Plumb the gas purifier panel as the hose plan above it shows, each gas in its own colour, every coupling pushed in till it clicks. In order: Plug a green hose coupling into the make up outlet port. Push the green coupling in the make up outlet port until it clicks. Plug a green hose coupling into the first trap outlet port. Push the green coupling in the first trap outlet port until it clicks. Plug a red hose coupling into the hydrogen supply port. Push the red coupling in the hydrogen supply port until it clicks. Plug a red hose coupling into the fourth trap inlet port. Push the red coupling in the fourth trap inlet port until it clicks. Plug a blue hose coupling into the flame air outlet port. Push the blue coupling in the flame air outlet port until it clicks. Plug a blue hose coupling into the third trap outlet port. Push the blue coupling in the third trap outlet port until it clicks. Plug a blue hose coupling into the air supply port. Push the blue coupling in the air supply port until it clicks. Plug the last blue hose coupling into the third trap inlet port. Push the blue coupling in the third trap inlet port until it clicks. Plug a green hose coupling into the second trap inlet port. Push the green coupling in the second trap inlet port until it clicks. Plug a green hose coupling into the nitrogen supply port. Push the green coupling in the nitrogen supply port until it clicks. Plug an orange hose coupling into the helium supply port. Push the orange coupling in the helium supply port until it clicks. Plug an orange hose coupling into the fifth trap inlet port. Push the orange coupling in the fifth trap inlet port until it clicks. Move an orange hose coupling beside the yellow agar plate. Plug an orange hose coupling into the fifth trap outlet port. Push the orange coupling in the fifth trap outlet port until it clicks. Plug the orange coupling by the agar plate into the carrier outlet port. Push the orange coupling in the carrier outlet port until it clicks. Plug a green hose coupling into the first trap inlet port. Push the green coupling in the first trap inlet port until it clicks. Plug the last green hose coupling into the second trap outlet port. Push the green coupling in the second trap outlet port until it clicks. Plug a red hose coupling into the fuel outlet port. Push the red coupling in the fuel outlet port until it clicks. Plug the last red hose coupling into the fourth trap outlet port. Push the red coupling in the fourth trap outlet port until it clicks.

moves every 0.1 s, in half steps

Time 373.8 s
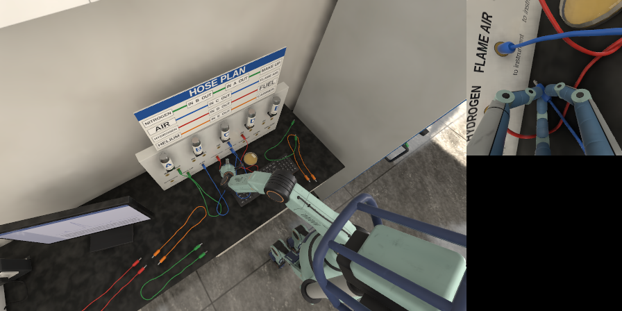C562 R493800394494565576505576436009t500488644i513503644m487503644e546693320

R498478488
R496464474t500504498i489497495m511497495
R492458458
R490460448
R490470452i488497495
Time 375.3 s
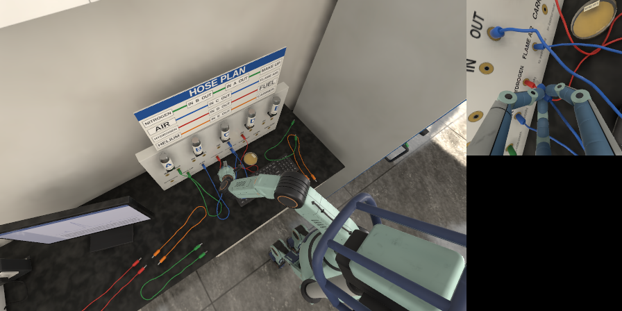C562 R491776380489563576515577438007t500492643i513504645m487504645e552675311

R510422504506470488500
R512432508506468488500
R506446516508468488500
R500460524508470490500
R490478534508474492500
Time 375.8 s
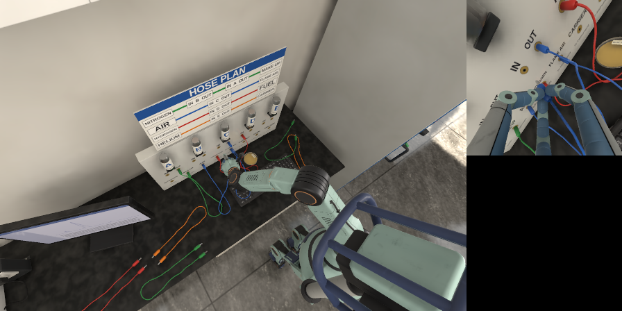C562 R492761384473560575540578452007t500492643i512504645m487504645e563662310

R484492538506478492500m514496493
R484502532504486496500
R486504524502494500500
R492504514
R496502506
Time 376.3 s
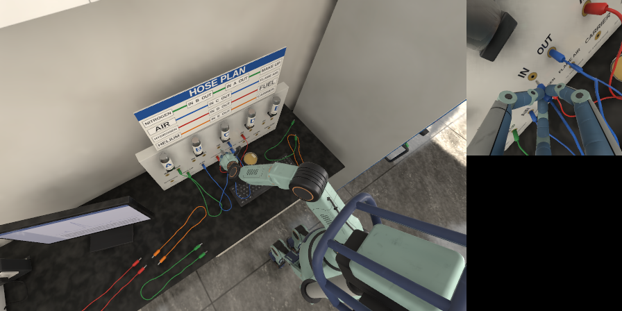C562 R488761391468559574546578457007t500492643i512504645m487504645e563664314

Ri486496493
hold
R500500500
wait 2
R496500506500496500500t500506496i483494490m517494490
R494500512500494500500t500507496i482494490m518494490
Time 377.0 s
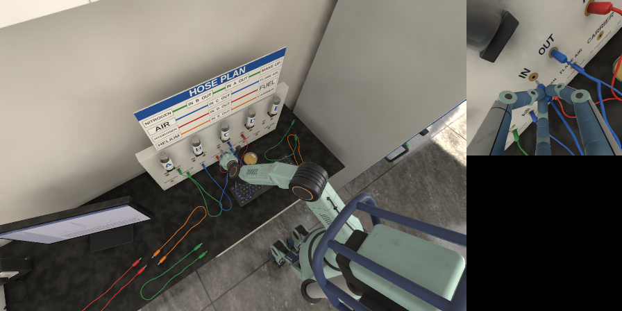C562 R488761392467559574546578458006t500492642i512504645m487504645e563664314

R494500514
R494500510
R494500508
R496500506m516495491
R498500506
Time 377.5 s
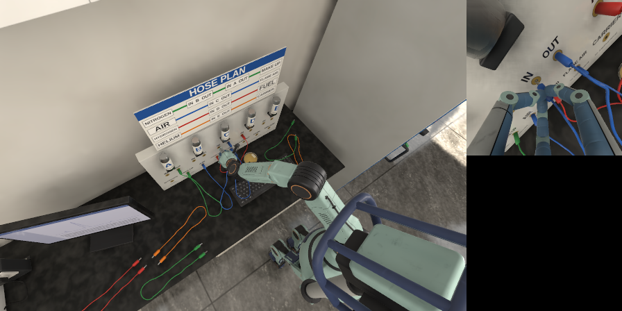C562 R486761394466559573547578459003t500495641i511503644m489502644e562666316

R498500504
hold
hold
Rm516495491
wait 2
R498500504
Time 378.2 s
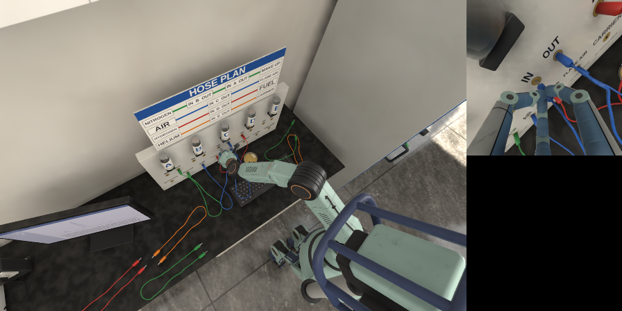C562 R486761395466559573547578459003t500495641i511503644m488502644e562666316

R496500506
R494500510i484494490
R494500514
R494500516
R492500516
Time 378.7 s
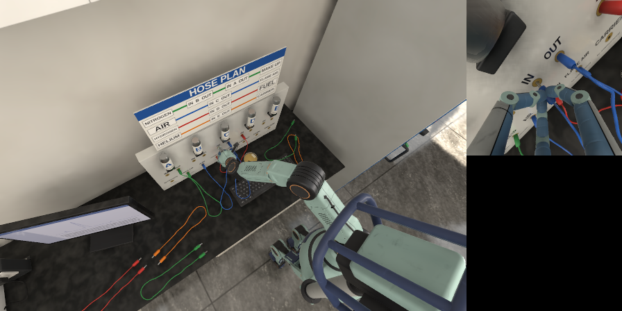C562 R485761396466559573547578458002t500496640i511505644m488502644e562667317

hold
Rt500502499
hold
hold
hold
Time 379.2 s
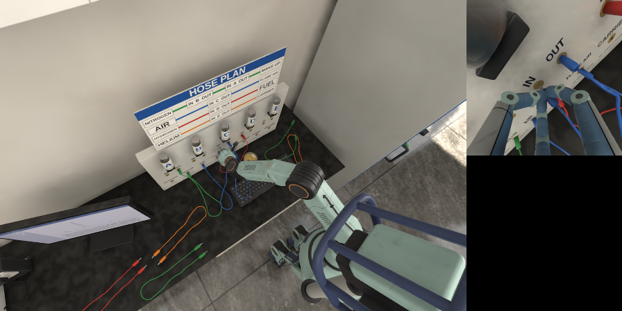C562 R484761397466559573547578459002t500496640i511505644m488502644e561668317

R518498474
R532496450
R524496460
hold
R500502500
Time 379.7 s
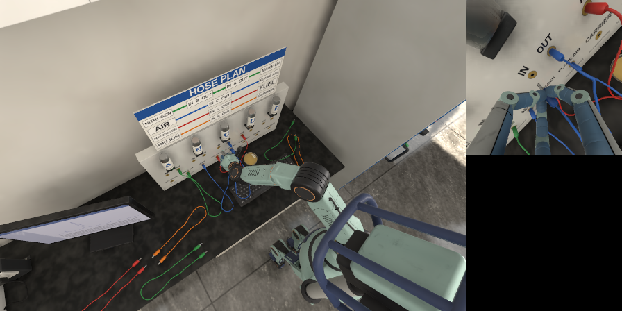C562 R489761390466559574547578459002t500496641i511504644m488501644e564663314

hold
hold
R490508474496500502500
R478518448492500506500
R476528444492502508500
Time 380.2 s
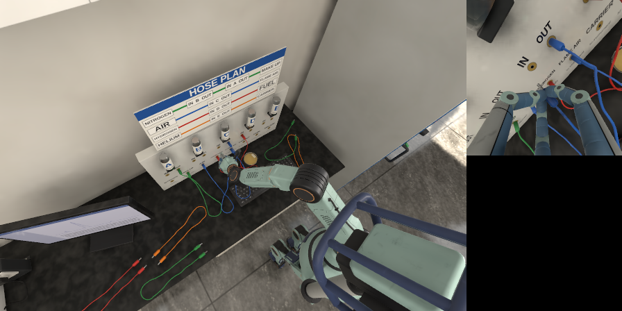C562 R487763385465560572545578456002t500496641i511504644m488501644e562663312

R478534450490502508500
R480540456490502508500
R484546460490502508500
R486556466490500508500
R488560472490500508500
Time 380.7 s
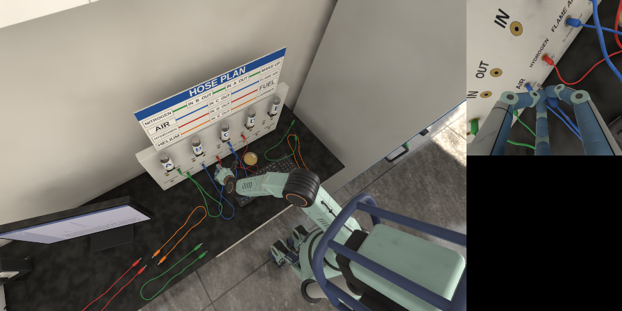C562 R481775373461563567538577449002t500496641i511504644m488501644e556668310

R492568478492500506500
R494570482494500506500
R496560488
R498548494
R498544498
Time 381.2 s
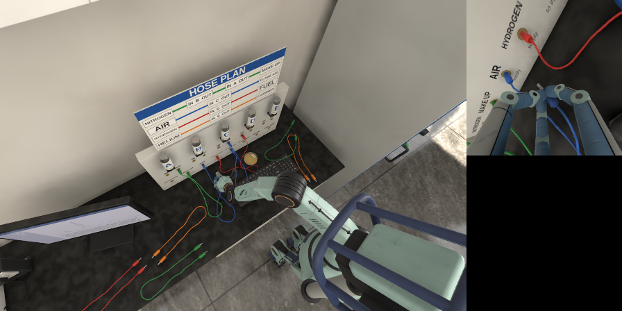C562 R480792369459565564535576445002t500496641i511504644m488501644e550678312

R498542498m515495491
R500526498t500498501i490496494m510498495
Rt500489504i500502499m500504500
Rt500483505i508506502m493508502
Rt500485505i509508503m491509503
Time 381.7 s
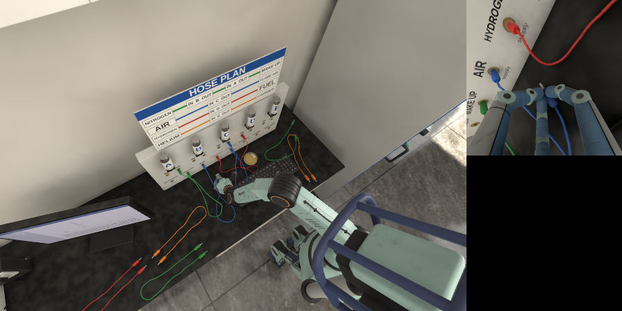C562 R479797368459565564535576446010t500487644i511506644m488504644e547683313

Ri508506503m493508503
Ri504503501
Rm500502500
hold
hold
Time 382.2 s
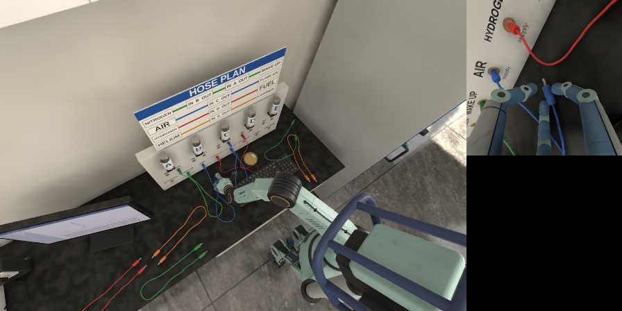C562 R479797368459565564535576446028t500478647i519511646m481511647e547683313

hold
R500498500
R502492498
R510480486
R518472474
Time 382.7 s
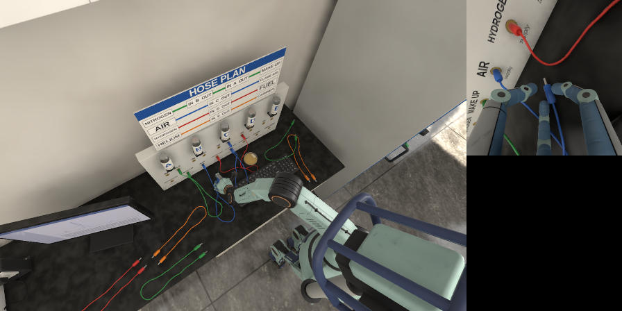C562 R480795367459565564535576446028t500478647i519511646m481511646e548680312

R518468470500502500500
R514472474
R508484486
R504494494
hold
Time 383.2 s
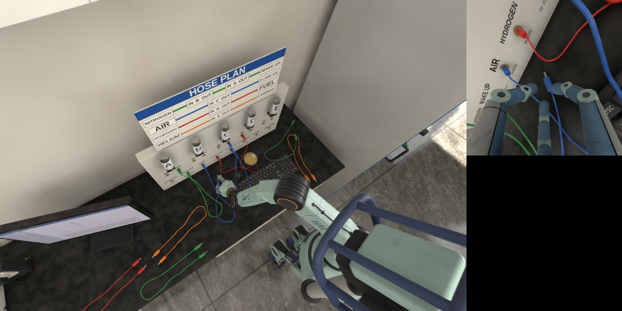C562 R484790362459565565534576445028t500478647i519511646m481511646e551674309

hold
hold
R500500498498512500500
R500502494498524500500
R498504492498528498500
R498506492498528498500
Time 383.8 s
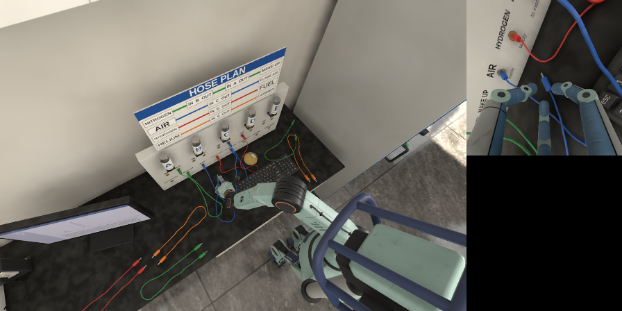C562 R484790361469566569527575440028t500478647i519511646m481511646e548676306

R498504492498528498500
R498504492498528498500
R498504492496528498500
R500504494496526498500
R500504496498516500500
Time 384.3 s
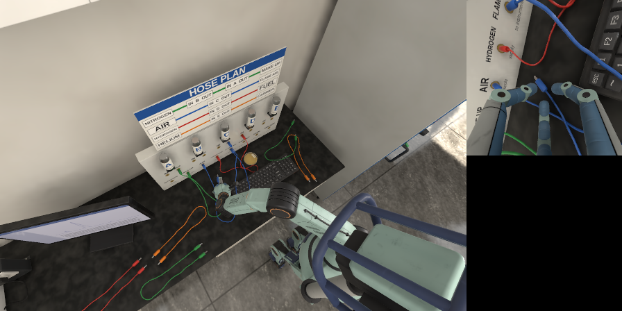C562 R484791359489568572511573432028t500478647i519511646m481511646e544680303

R498502498500506500500
hold
R500500500
hold
hold
R492508516
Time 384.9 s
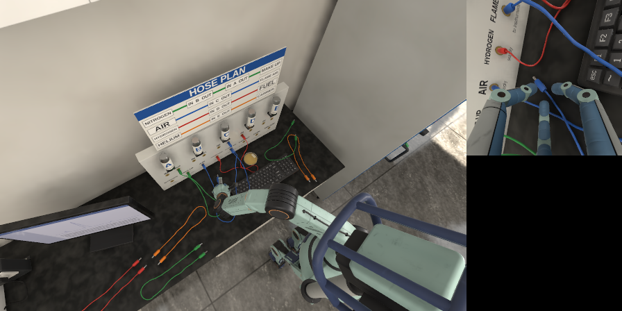C562 R484792359491568572509573432028t500478647i519511646m481511646e543681302

R482514532
R476518540500502500500
R478518536
R486520524
R496520508
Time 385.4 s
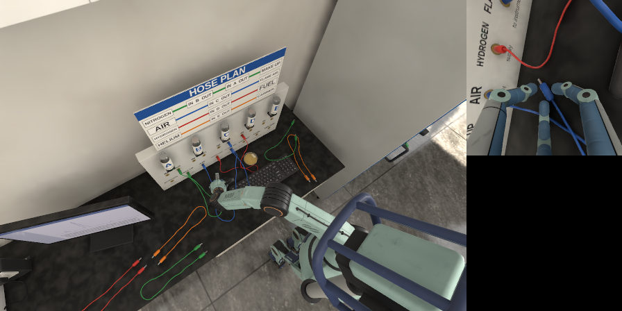C562 R479797367492569572508573432028t500478647i519511646m481511646e541689306

R500518500
R500516498t500503500i497498500m503499500
R500512498t500504499i496498499m504499499
R500510500t500508497i492497497m509498497
Rt500511496i488496495m513496495
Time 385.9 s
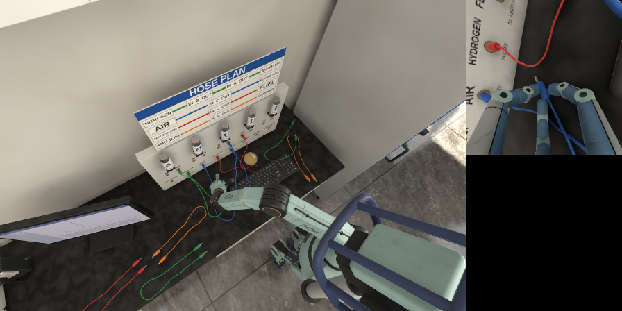C562 R479799367491568572508573432015t500484645i514506644m485505644e540692306

R500508502t500509496i489496495m512497495
R502508500t500507497i491497496m510498496
R502508500i491497496m510498496
R502510500t500503499i494499498m507501498
R502512500t500500501i498501500m503503500
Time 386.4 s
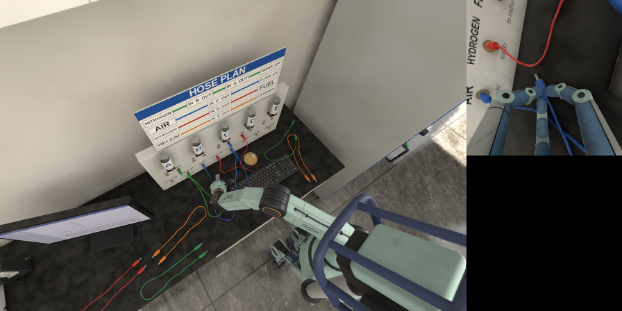C562 R479800367491568573508573432010t500487644i512504643m487502644e540692307

Rt500501500
R502510502i497502500
R502502502
R502494502
R500482502
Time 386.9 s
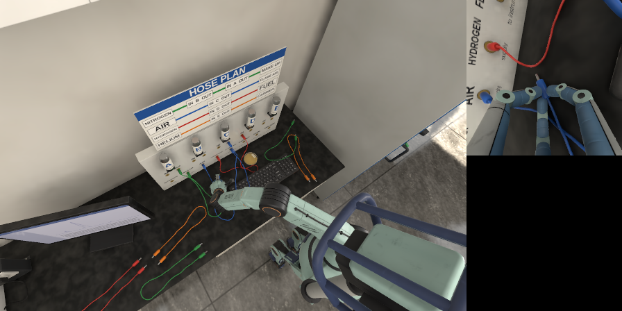C562 R479799367491568572508573432011t500488644i513506644m487504644e540691307

R500468500t500503499i495499498m506501498
R500460500t500503499i494498498m507499498
R500462500t500503499i493497497m508498497
R500474500t500503498i491496496m509497496
R500488500t500503498i490496495m510497495
